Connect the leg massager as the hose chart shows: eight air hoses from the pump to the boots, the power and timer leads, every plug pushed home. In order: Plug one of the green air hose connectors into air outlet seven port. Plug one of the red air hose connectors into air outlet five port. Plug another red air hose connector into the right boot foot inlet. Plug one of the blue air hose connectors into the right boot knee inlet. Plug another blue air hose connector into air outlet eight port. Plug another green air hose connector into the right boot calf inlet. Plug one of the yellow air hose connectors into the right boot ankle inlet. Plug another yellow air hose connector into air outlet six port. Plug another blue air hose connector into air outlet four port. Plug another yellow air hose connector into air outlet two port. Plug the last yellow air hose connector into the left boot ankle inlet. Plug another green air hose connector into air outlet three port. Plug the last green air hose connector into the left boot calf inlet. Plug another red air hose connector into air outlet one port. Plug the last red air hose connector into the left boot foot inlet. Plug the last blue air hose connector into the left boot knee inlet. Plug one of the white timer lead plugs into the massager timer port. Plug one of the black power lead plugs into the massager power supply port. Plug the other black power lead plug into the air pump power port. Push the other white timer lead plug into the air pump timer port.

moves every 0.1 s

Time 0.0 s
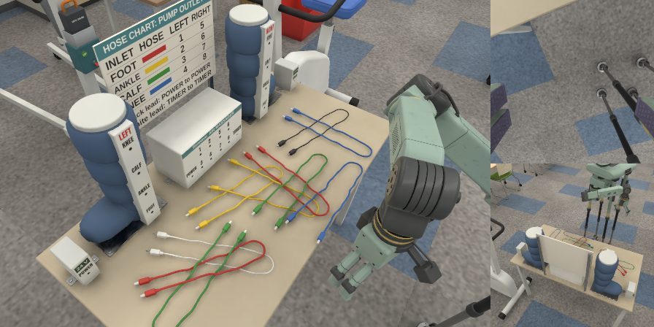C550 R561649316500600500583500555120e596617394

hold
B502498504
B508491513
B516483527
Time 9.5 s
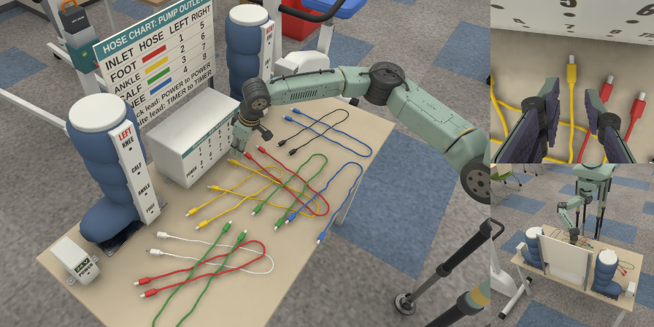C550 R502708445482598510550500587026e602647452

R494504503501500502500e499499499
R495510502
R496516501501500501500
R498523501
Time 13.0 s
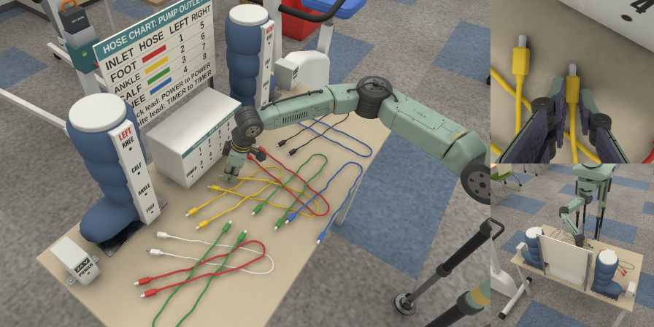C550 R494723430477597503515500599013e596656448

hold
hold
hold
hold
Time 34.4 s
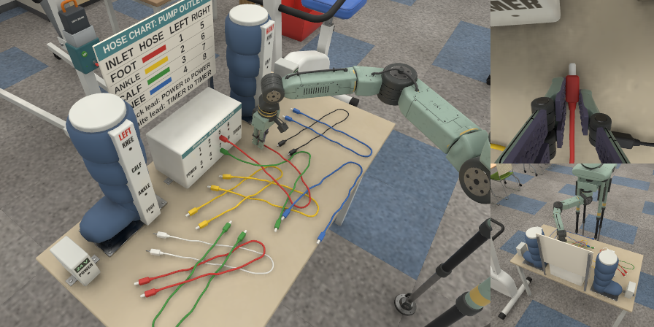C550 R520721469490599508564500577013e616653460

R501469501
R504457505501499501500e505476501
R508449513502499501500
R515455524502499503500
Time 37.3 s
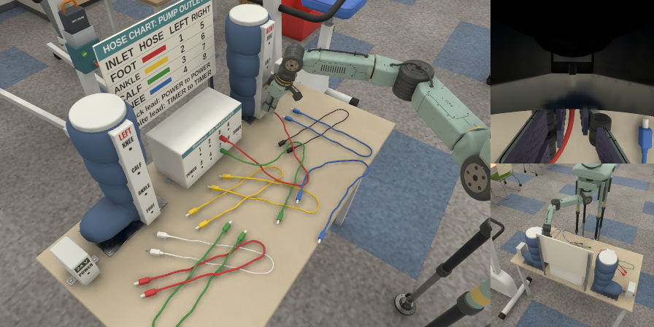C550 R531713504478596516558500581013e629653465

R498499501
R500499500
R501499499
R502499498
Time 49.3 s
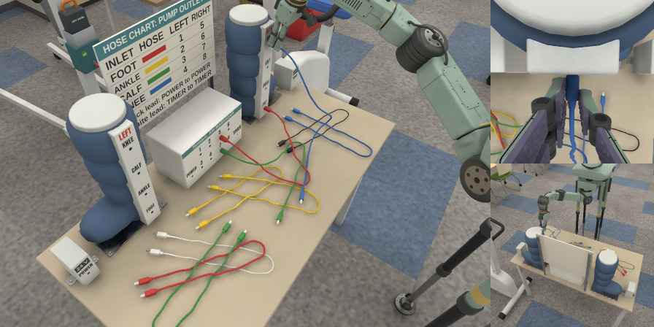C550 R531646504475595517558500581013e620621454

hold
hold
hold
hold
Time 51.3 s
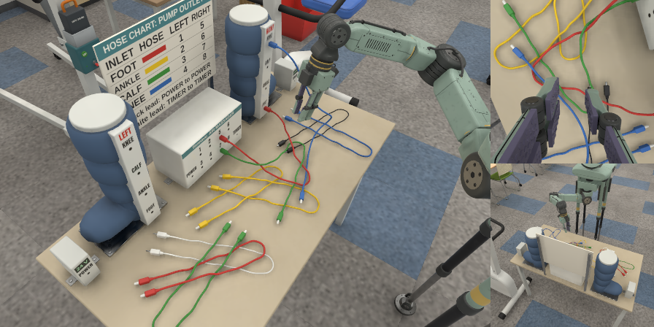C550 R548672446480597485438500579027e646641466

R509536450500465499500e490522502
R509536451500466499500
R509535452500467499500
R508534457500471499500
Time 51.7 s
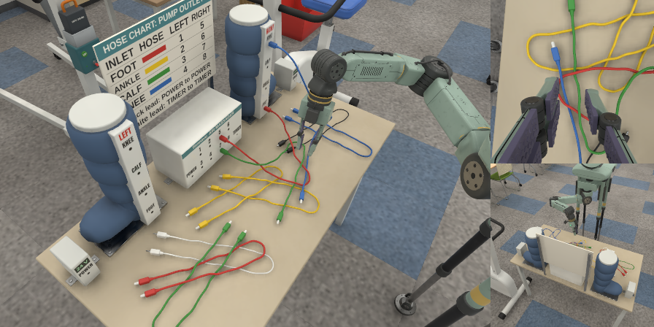C550 R552687426490597478409500541027e642651467

R507536467500477499500e488519499
R505538477500484499500
R502536488500492500500
R501533494500496500500
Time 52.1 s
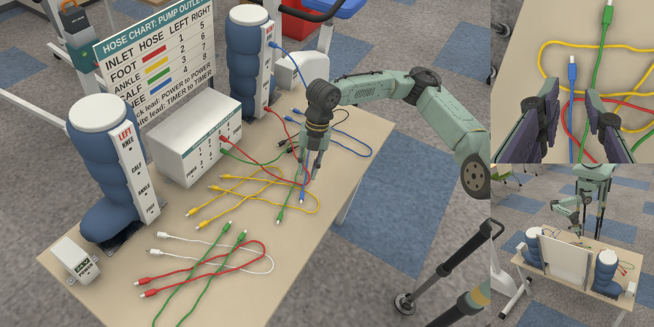C550 R554703417495597477402500521027e638659466

R500522498
R500512500e502505500
Re501500500
hold
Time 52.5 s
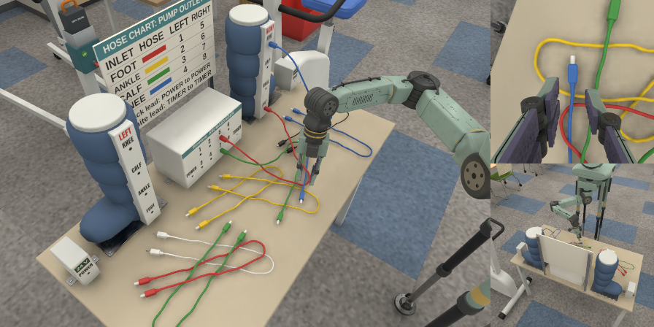C550 R554708417496597477402501521027e638663466

hold
R499501496499500501492
R498504491
R497510487498501501500
R496516486
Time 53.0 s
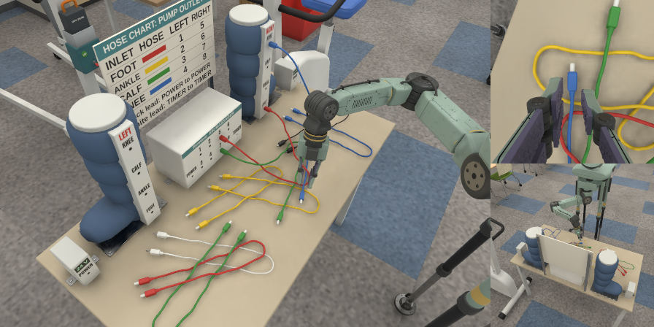C550 R553709414495597476402500521019e637665466

R497523491499500500500e498510499
R499526496499500500500
R500524500
R500520500
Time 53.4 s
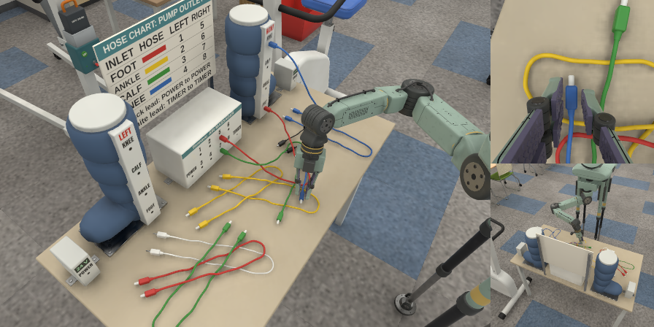C550 R552719412494596474402500522019e637670465

R500514500
R501507501
R501502505
R502501507
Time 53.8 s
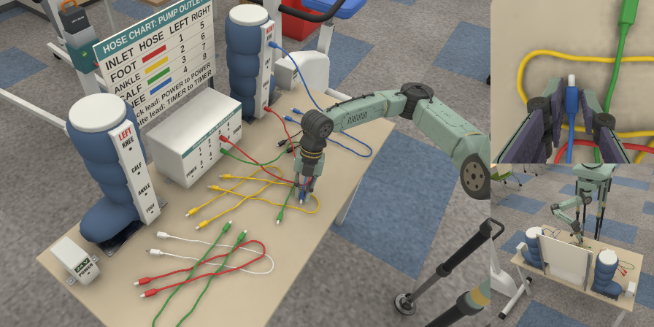C550 R552723412494596474402500522019e638672465

R501500507
R501500505
hold
hold
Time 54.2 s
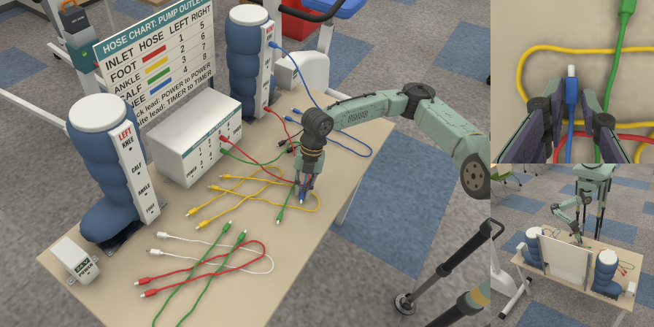C550 R553723414494596474402500522019e639672465

hold
R500500501500500500487
hold
hold
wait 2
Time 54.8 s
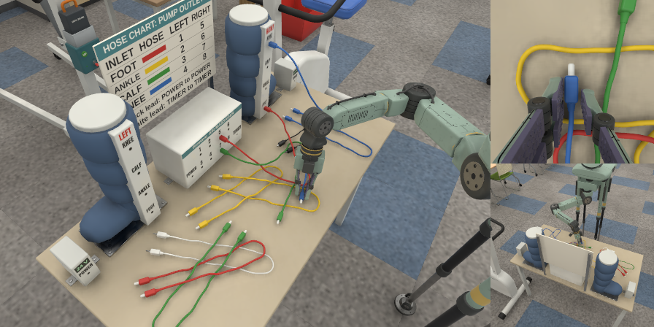C550 R553723415494596474402500522016e639672465

hold
hold
hold
hold
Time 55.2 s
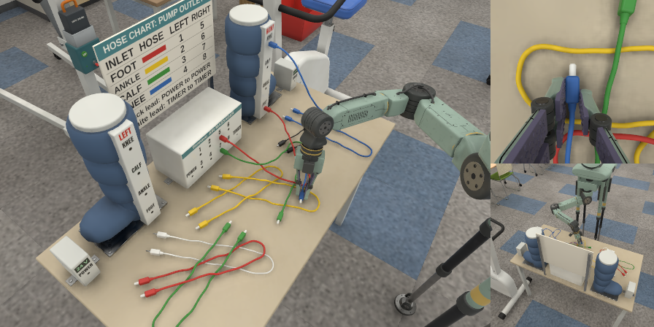C550 R553723415494596474402500522013e639672465

hold
R500498500
R500495500
R500486500
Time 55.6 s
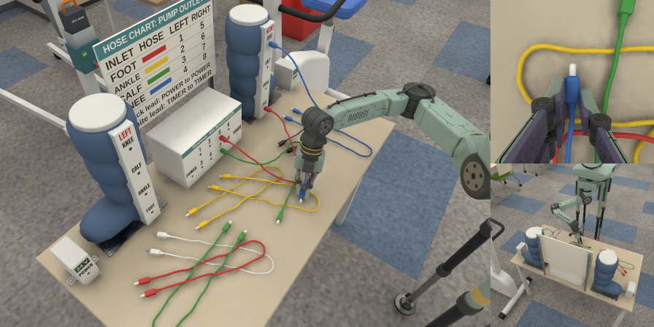C550 R553722415494596474402500522013e639672465

R500472500e497483502
R497458502500503500500e497476503
R493450506500509500500e495472502
R486451512500517500500e494473501
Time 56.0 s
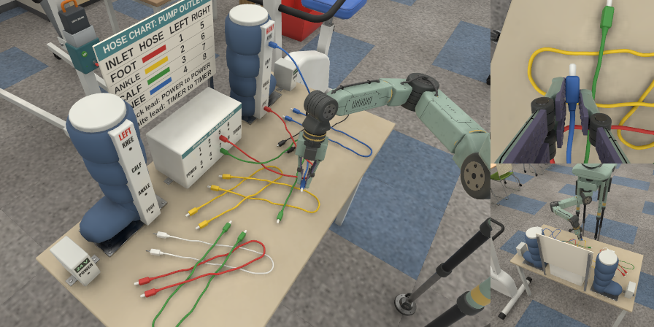C550 R551707416492597475404500528013e638663466

R477458519500526500500e492473500
R470471524499535500500e492479499
R466484528499541500500e491483498
R464493531500544501500e490485498
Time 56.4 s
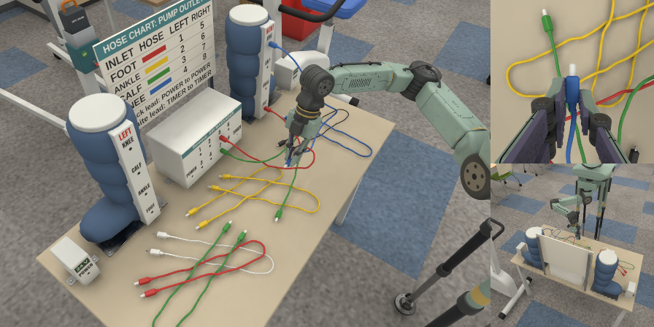C550 R540693426482596480427501569013e635653466

R464498531501544501500e487487497
R463498531501545501500e483486495
R463499530501545501500e479487493
R462499530501544501500e475488491
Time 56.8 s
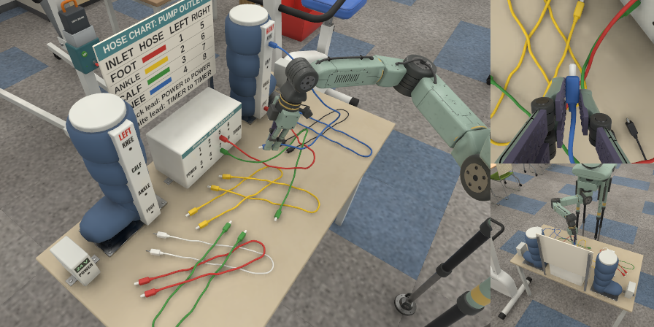C550 R524692439474596495484500599013e627648464

R462500530501544501500e470488488
R463507529501542501500e467492486
R466516526501537501500e469501486
R474527521501528501500e473508488
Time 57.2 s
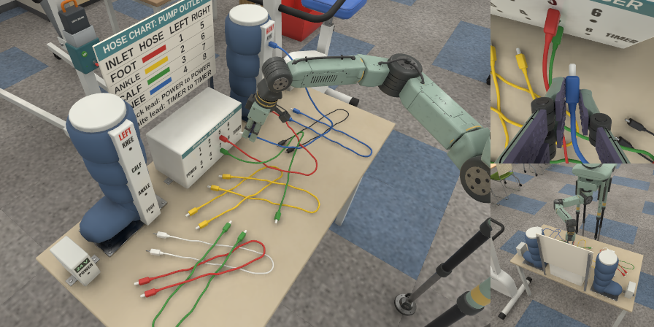C550 R509695450476596511542500591013e613645458

R482538515501519501500e482514492
R489541509501510501500
R494537504501504501500
R497529501
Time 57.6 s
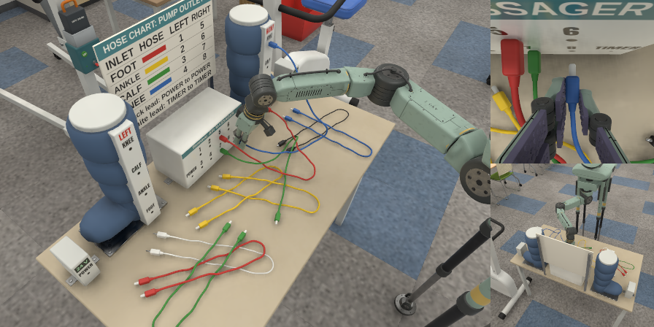C550 R504710455477596516559500581013e607651456

R499518500
R500507500
R501502500
hold
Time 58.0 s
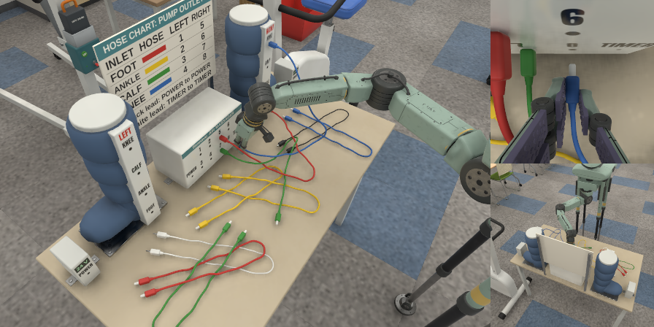C550 R503715455477596517559500581013e607654456

hold
hold
hold
R499500501
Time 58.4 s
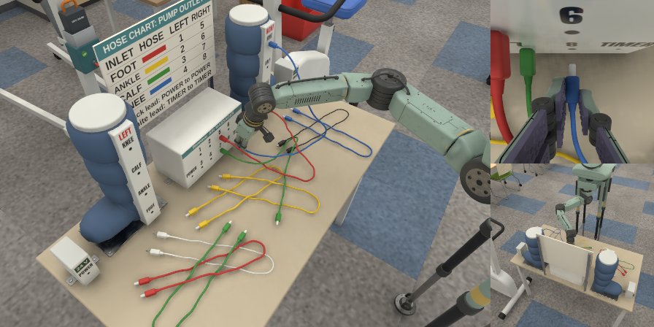C550 R504715455477596517559500581013e607654456

R498500501500500499500
R496501502
R494501503
R493500504
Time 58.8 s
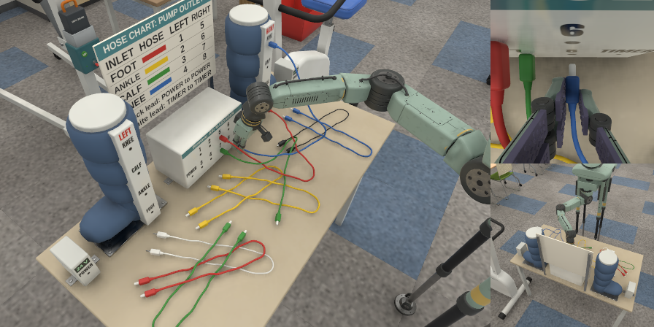C550 R502715456478596516559500581013e605655454

R494499504500501500500
R496500503
R498500502
hold
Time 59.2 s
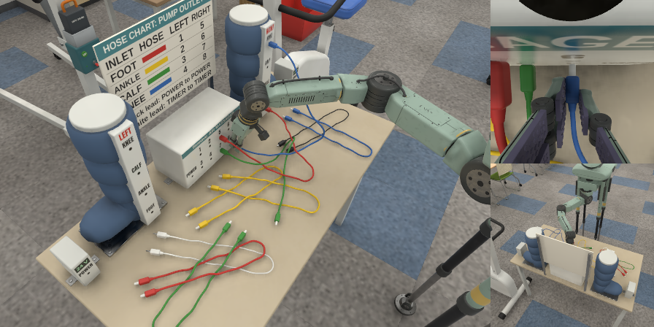C550 R500715457478596516559500580013e604655453

hold
R498500501
R497500502
R494500504
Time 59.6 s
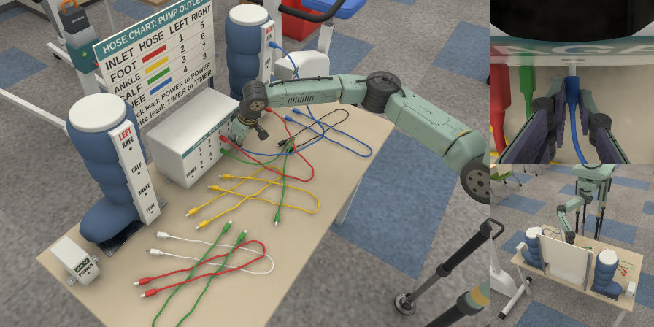C550 R500715458479596516559500581013e603655453

R492499506
R493499506
R494499505
hold
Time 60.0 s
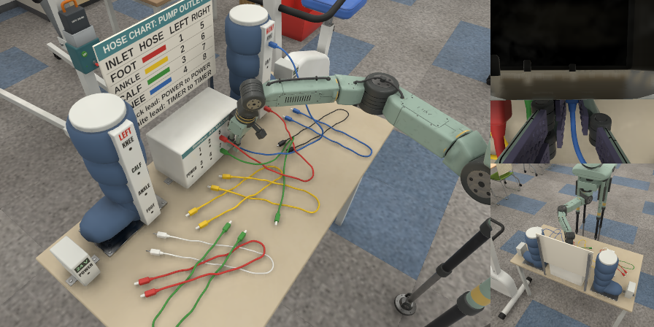C550 R499715458480597515559499581013e601655452

hold
R496499503
R498499502
R499499501
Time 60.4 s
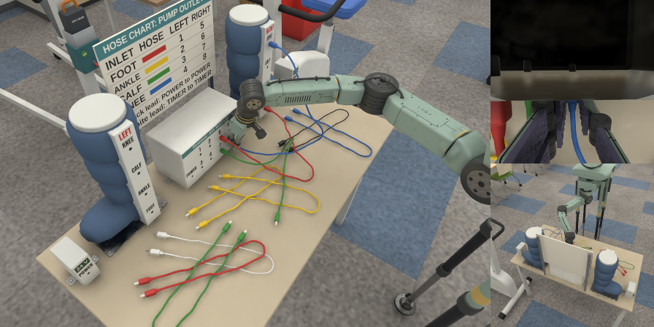C550 R499715458480597516559499581013e601655452

R500499501e503497502
R500499500e502496502
hold
hold
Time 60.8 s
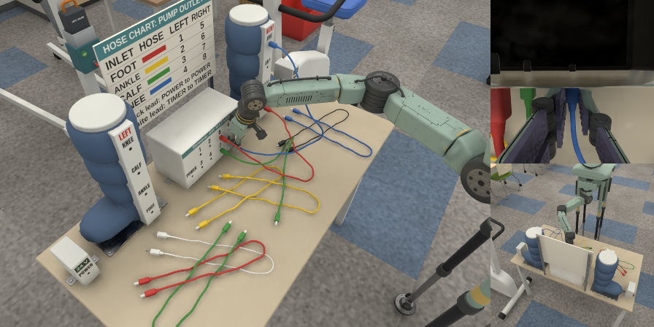C550 R499715458479596516559499581013e602654452

hold
R499500501501499502500
R499501501502499503500
R497501503503500504500
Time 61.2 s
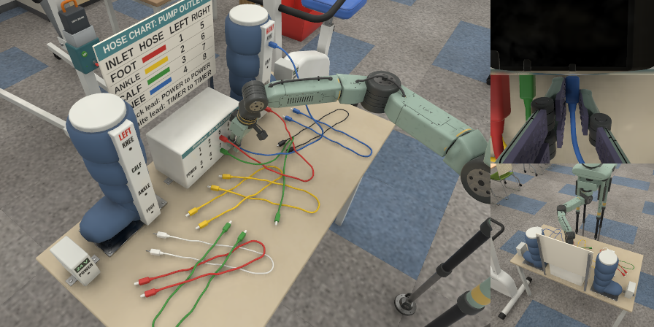C550 R499716458477596517559500581013e603655453

R495502504503500504500
R493501505
R493501505
R495501504
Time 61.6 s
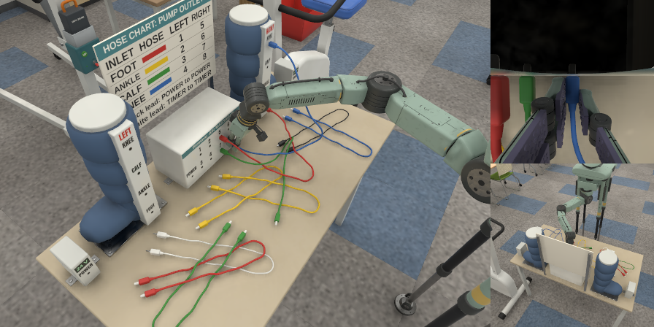C550 R498716459475595519559499581013e604655453

hold
R497501502
R499501501
R500501500
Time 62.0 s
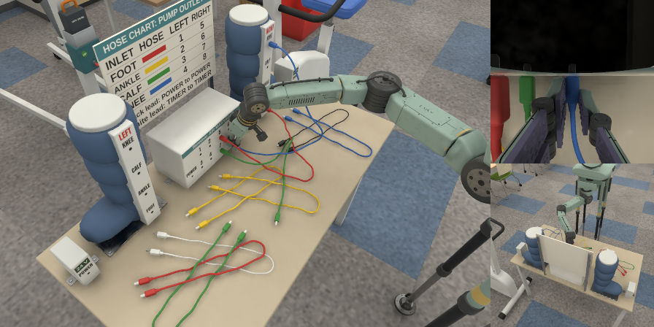C550 R498716459474595519559500581013e604655454

R501501500
hold
hold
hold
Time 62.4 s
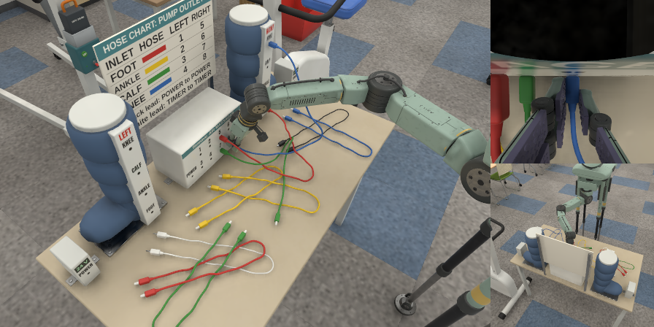C550 R498716459473594520558500581013e604655454

hold
R501501499
R502501499
hold
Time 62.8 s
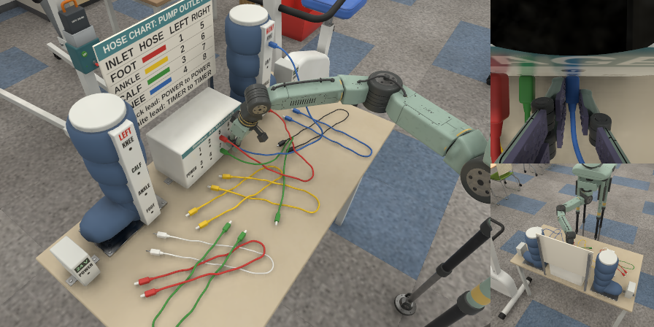C550 R498716459473594520558500581013e605655454

hold
hold
hold
R502501499499500499514
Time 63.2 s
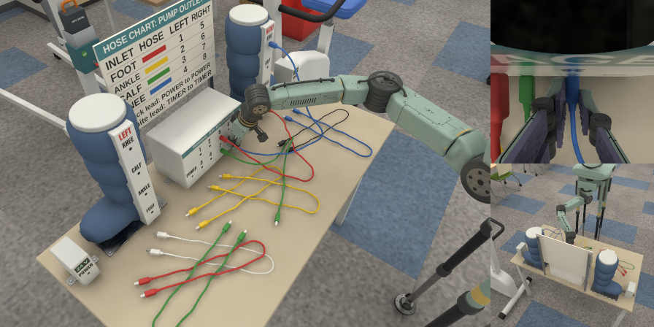C550 R498716459473594520558500581013e605655454

hold
hold
R500500500
hold
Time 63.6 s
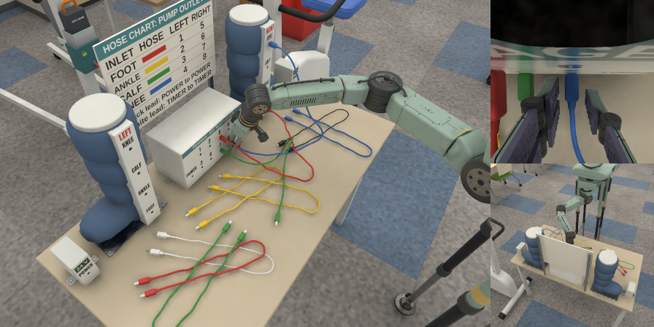C550 R499716459473594519558500581027e605656454

hold
R501498499
R502495499
R506485496
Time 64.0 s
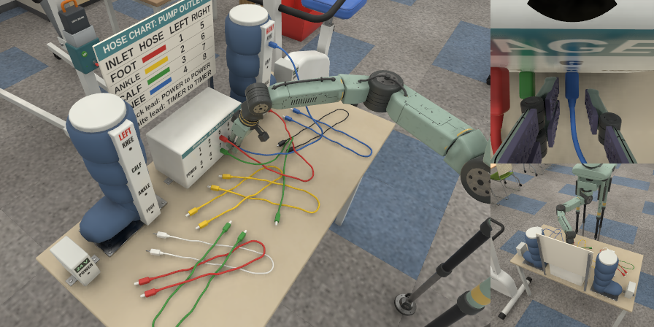C550 R499715458474595519558500581027e605655454

R512472491500499500500e511484506
R519462483500494500500e518478509
R524458475500487499500e523477510
R526463467500478499500e524481510
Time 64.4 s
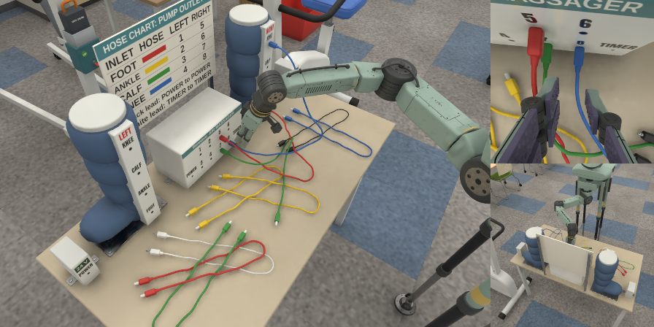C550 R508699450471594516547499588027e612647458

R527474461499468498500e524491510
R525486458499460498500e521501509
R523495456499455498500e515508507
R522500454500452497500e507512504
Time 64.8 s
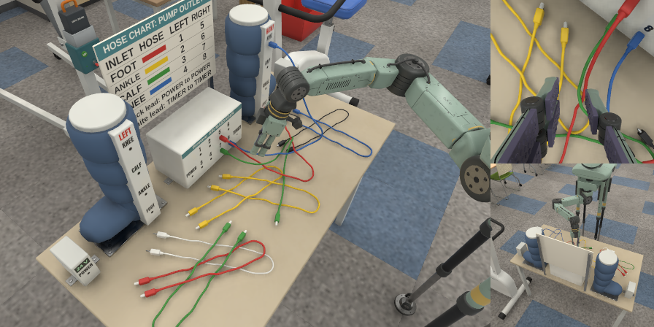C550 R518694432469595498491499600027e621646462

R521501454500452497500e502512502
R520501455500453497500e498509500
R520500455500454498500e491508497
R520500455500454498500e488508496
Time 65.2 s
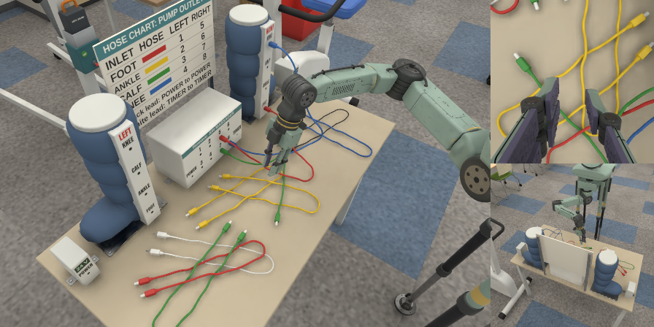C550 R527694413479596482430499572027e621650462

R519501457501456498500e484508494
R516508463501462499500e485508494
R512517471500471499500
R507524483500482499500
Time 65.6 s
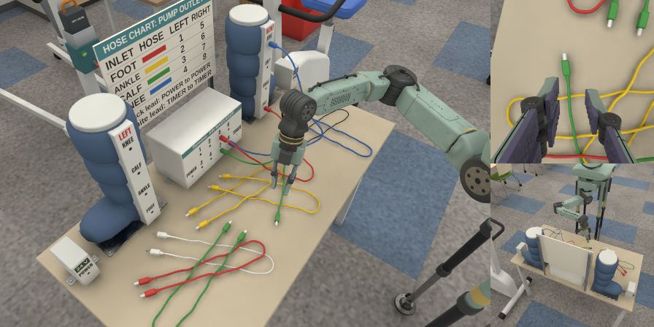C550 R533698399492597476405499530027e615654459

R504531491500490499500
R502528496
R501518499
R500508500
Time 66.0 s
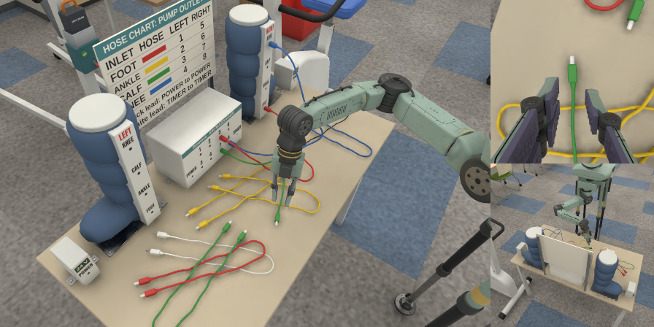C550 R533708398494597475403500525027e614660459

hold
hold
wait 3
R499499500
hold
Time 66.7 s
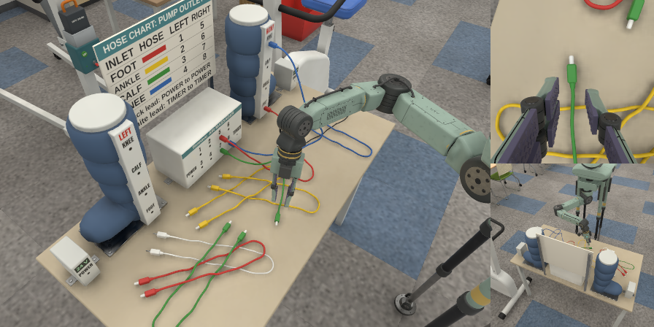C550 R533708398494597475403500525027e614661459

hold
hold
R499502496500498500500e499497500
R498504493500496500500
R498510493500496500500
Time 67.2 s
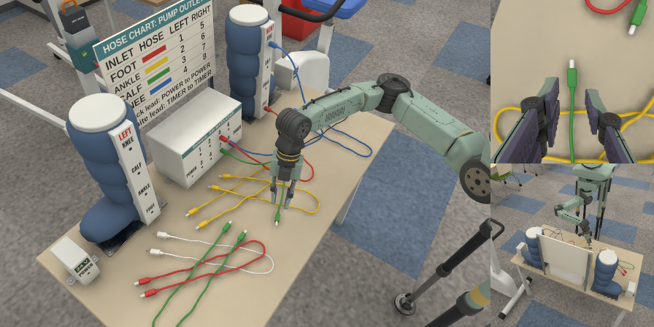C550 R533709396495597475402500521027e613660458

R498516494
R499522497
R500526499
R500524500
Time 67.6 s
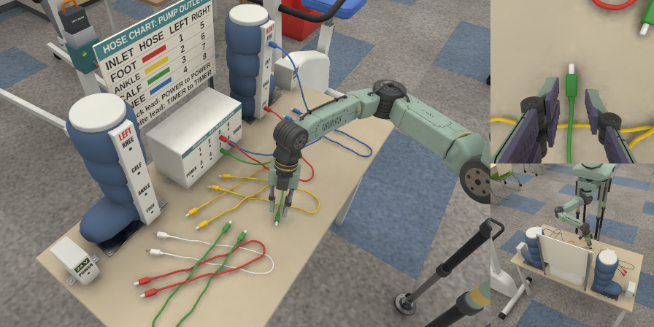C550 R532719395495597475402500520027e612665458

R500521500
R500512500500499501500e503503501
R500507500
R500502501500500500500
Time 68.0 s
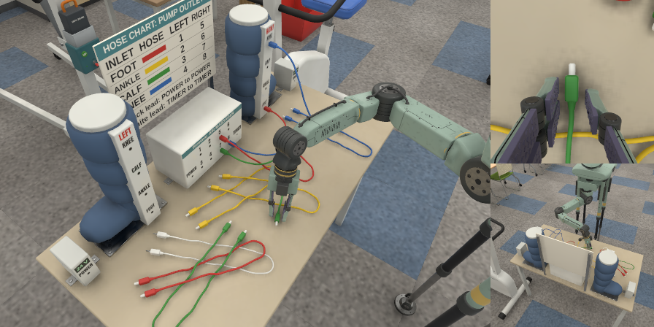C550 R532724395495597475402500519027e613667458

hold
R500500500
hold
R500500500500500500479
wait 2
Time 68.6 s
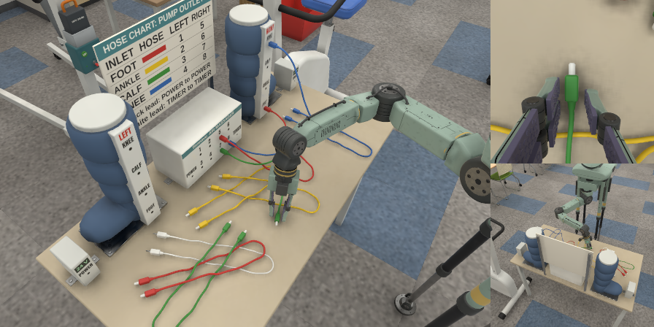C550 R532724395495597475402500520023e613667457

hold
hold
hold
hold
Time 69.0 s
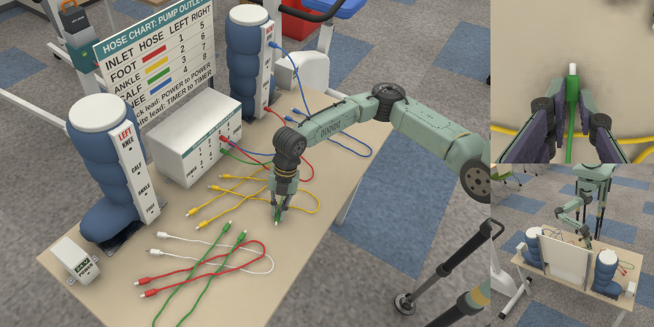C550 R532724395495597475402500520013e613667457

hold
R500499500
R500496500
R500490500
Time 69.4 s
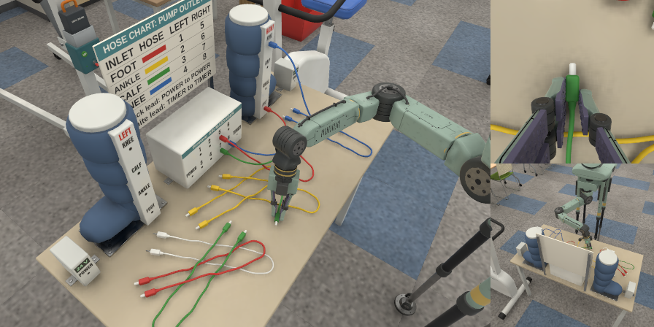C550 R532723395495597475402500520013e613667458

R500475501
R501460503500502499500
R504445510500506498500e504471504
R508438519499511496500e510466506
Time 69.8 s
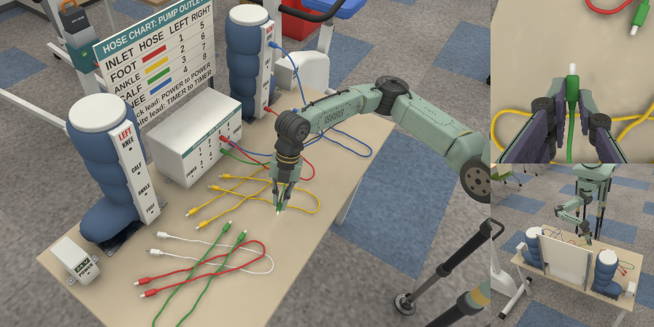C550 R533707397495597475403501524013e613660458

R513443533497519494500e522469510
R517453545495525492500e531477512
R521461555494530491500e538483513
R522472557493532491500e541491512
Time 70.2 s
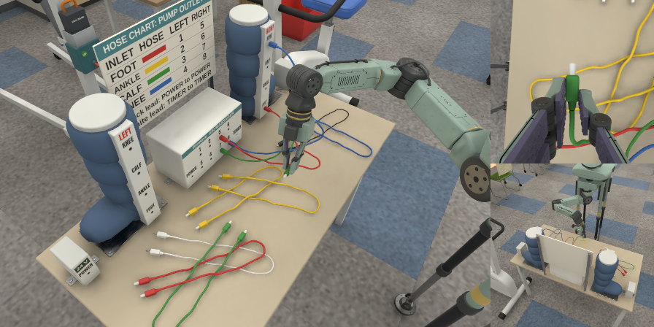C550 R540686414495595471417512554013e625649463

R523476559492533491500e542492510
R523477559491533492500e543494508
R524477559491533494500e543495506
R524477558491533495500e542493503
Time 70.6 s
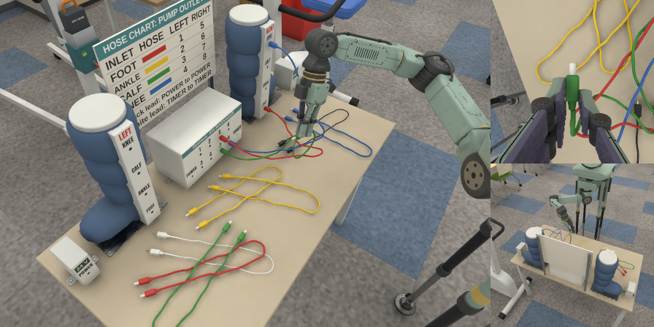C550 R550676439488592462454528584013e643647467

R524478557490533496500e540494501
R524477559489533497500e539496499
R525476559489533499500e537496498
R524478556490533501500e535498497
